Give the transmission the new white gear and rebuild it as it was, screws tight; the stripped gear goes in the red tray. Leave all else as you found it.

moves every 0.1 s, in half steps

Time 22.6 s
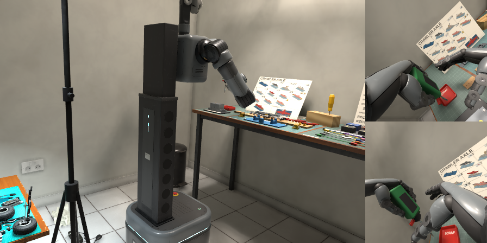C512 R593522746450518585584488552096t517487622i529606623m506594624r483599622e584539606 L585513761499600500414500449036t517481623i526429624m506429625r484413621e476466761

Rm500450455r504442459
Rm500471459r502464447
Rm500491477r500488467
hold
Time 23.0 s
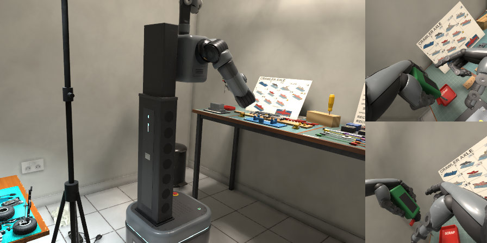C512 R593522746450518585584488552071t517487622i529605624m506544577r487540571e584539606 L585513761499600500414500449036t517481623i526429624m506429625r484413621e476466761

Rm500500498r500500495
L500498497
R497500500 L502498496
R494502502 L503498495499502498500
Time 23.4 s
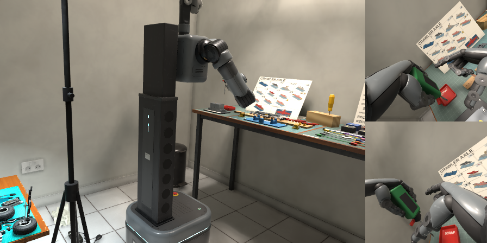C512 R593522746450518585584488552071t517487622i529605624m506544575r487540567e584539606 L585514761499600500414500449036t517481623i526429624m506429625r484413621e476466761

hold
hold
hold
hold
hold
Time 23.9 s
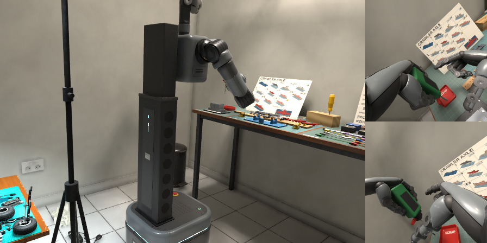C512 R592523746450518585584488552071t517487622i529605624m506544575r487540567e583539607 L586514760500600500413500450036t517481623i526429624m506429625r484413621e476466761

hold
L502498499
hold
L502496499
hold
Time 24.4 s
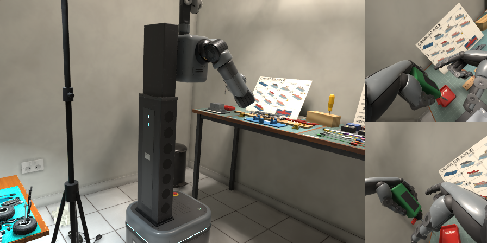C512 R592523746450518585584488552071t517487622i529605624m506544575r487540567e583539607 L586514760500600500413500450036t517481623i526429624m506429625r484413621e476466761

hold
Ri500499501
R495500507t500506502i499489502
R490504516501500502500t500511502i498484502
R483506527t500512501i499487500
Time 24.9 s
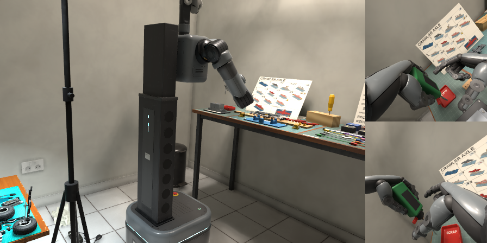C512 R591523749450518585585489552056t517495624i528592626m506544575r487540567e582540609 L586514760500600500413500450036t517481623i526429624m506429625r484413621e476466761

R481508533t500512500i499491499 L497498500
R479508537500502500500t500510500i499490500
R478508536t500511500i499488500
R481506528t500512500i499489500
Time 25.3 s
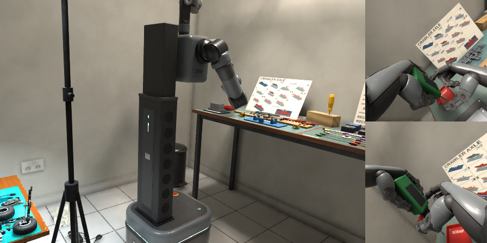C512 R587525756450517585585489552038t517507624i527580625m506544575r487540567e577542616 L586514760500600500413500450036t517481623i526429624m506429625r484413621e476466761

R486504521t500510500i500499500
R492502512t500501500i500495499
R495500504t501513499i499482497m500500497r500500498 L502496496
Rt502525495i498471492r500500497
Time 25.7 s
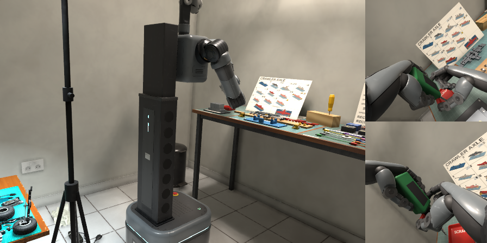C512 R585526759451518585585489551026t517517624i526574625m506544574r487540565e575543619 L586514760500600500413500450036t516482623i526430624m506430625r484413621e476466761

Rt502530494i498469491m500500497r500500497
Ri498472491m500500497r500500497
Rt501520496i498474493m500500497r500500497
Rt500515497i498479495m500500497r500500497
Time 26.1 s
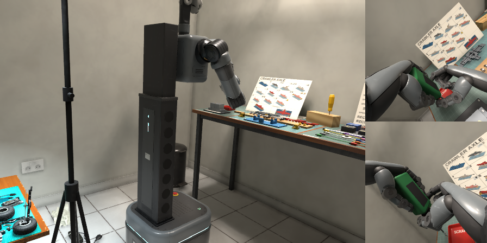C512 R585526759451518585585489551023t517519623i526573625m506544570r487540561e575543620 L586514760500600500413500450036t517482623i526430624m506430625r484413621e476466761

Rt501510498i499483497m500500497r500500497
Rt500506499i499487498m500500497
Rt500504499i499490498m500500497r500501498
Rt500502500i499492499m500500497
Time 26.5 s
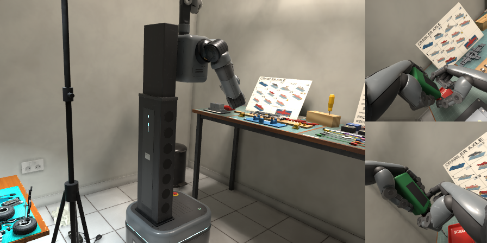C512 R585526759451518585585489551025t517518623i526574625m506544566r487541559e575543620 L586514760500600500413500450036t517482623i526430624m506430625r484413621e476466761

Rt500501500i499493499m500500499r500502499
Rt500500501i499494499m500500501r500501501 L503496500502500499500
Rt500499500i500495499m500500503r500500503
R494498499m500500504
Ri500496500m500500502
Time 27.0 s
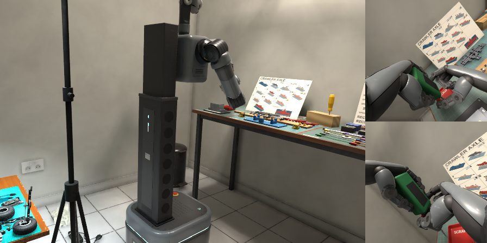C512 R585526759451518585585489551026t517517624i526575625m506544567r487542560e575543620 L586514760500600500414500450036t517482623i526430624m506430625r484413621e476466761

Ri500499500m500500499r500500499
Ri500500501m500500497r500500498
Rt500499501i500501500
Rt500498500m500500499
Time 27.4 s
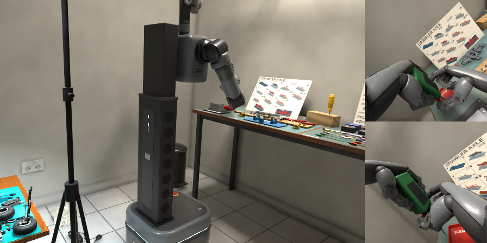C512 R585525759451518585585489551028t517516623i526577626m506544566r487542559e575543620 L586514760500600500414500450036t517482623i526430624m506430625r484413621e476466761

Rt500497500i500501499
Rt500494500i500504500m500500501r500500501
Rt500490500i501510500m500500505r500499504
Rt500488500i502515499m500500506r500499505
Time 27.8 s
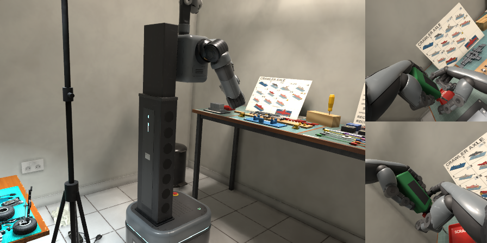C512 R585525759451517585585489552038t517509624i527583626m506544568r487541560e575543620 L586514760500600500413500450036t517482623i526430624m506430625r484413621e476466761

Ri501509499m500500506r500499505
Ri500503500m500500504r500500504
L499496498
R502498496
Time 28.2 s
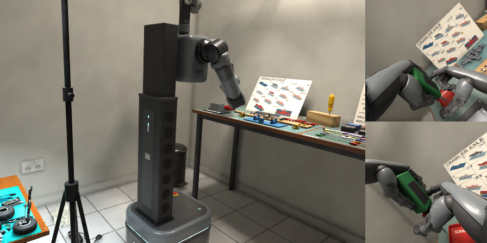C512 R585525759451518585585489552051t517501624i528592625m506544574r487540566e575543620 L586514760500600500413500450036t517482623i526430624m506430625r484413621e476466761

R509496485m500500501
R516494469
R528490452
R535488441499498498500 L499498496
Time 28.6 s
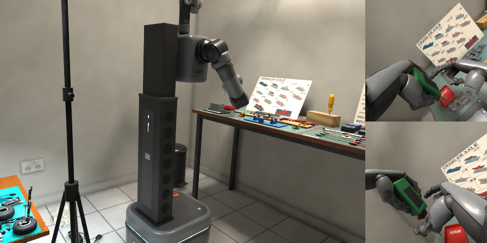C512 R589524751451518585585489552051t517501624i528592625m506544575r487541566e578542614 L586514760500600500413500450036t517482623i526430624m506430625r484413621e476466761

R538496439486492486500e589442432 L497504480
R536506443472486471500e620398432 L493512462
R534508450466484463500e620370445 L489518442502500499500
R527508458466482463500e601358463 L485520427
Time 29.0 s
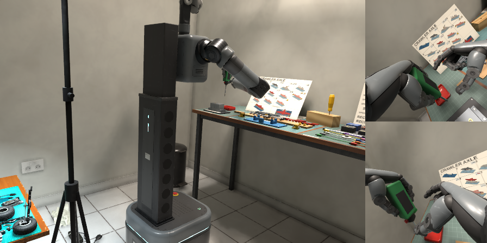C512 R597526739450544575577483562051t517501624i528592625m506544575r487541566e598524600 L584517751501600501414501450036t517482623i526430624m506430625r484413621e476466761

R524506463466482463500 L483522418503500498500
R524504466464482462500 L485526420
R522504467464482462500 L485538427502500499500
R523506468464484462500 L489550442500500497500
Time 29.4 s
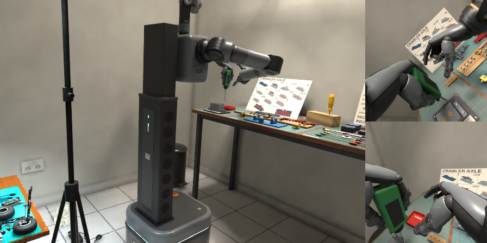C512 R602528732456570556565481574051t517501624i528592625m506544575r487541566e612495597 L581523737502600503414503450036t517482623i526430624m506430625r484413621e478467761

R521506468464484462500 L494554467
R519506469466482463500 L497548490
R519506469466482463500e503414516 L497538500
R518508468464482462500e498426520 L497528500
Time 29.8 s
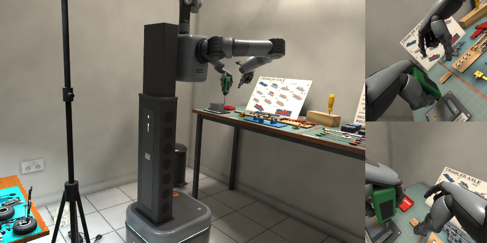C512 R608530724475593528549487586051t517501624i528592625m506544575r487541566e614474599 L581535733503600502414504450036t517482623i526430624m506430625r484413621e480471762

R520510464464482462500 L500514497
R522512460466484463500 L499504498
R523510461473486470500
R518510468480490478500
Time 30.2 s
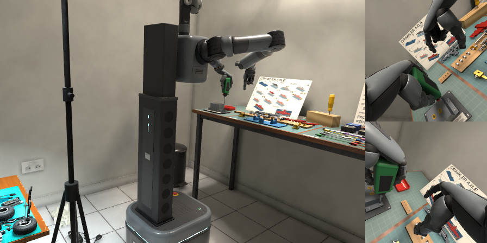C512 R613533715497600505537497593051t517501624i528592625m506544575r487541566e613465601 L580536733503600502414504450036t517482623i526430624m506430625r484413621e480472762

R511506481487494487500
hold
L500498500
hold
hold
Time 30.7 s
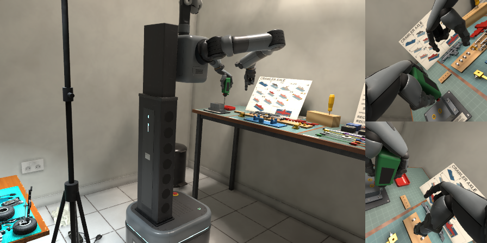C512 R614533713500600501535499593051t517501624i528592625m506544575r487541566e613464601 L581536733503600502414504450036t517482623i526430624m506430625r484413621e480472762

hold
L499500498502500499500
L499504498
L500512500
L500516500
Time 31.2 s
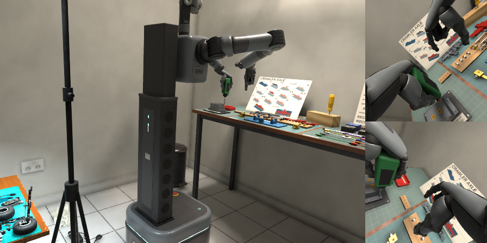C512 R614533713500600501536499593051t517501624i528592625m506544575r487541566e613464601 L581537732503600503414505450036t517482623i526430624m506430625r484413621e481473762

L499518498
L499522498
L498522501
hold
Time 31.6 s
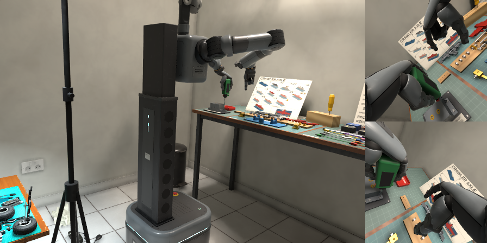C512 R614533713500600501535499593051t517501624i528592625m506544575r487541566e613464601 L581538732504600503414505450036t516482623i526430624m506430625r484413621e481474762

hold
hold
hold
hold
